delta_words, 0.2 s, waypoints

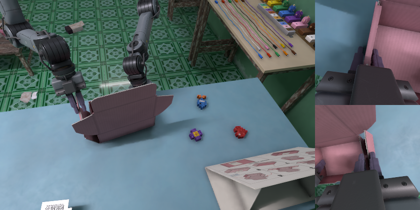R -241 593 427, 23 89 -39, -91 6 -40, 15. L 0 724 533, 30 89 -35, -90 14 -41, 23. Base. Camera 748, 5 79 61, 100 -6 0

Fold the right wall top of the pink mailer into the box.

R left 1 down 1 away 3 tipaway 0 open 7 L down 14 away 4 tipnear 1 tipright 2 close 2 B500500500
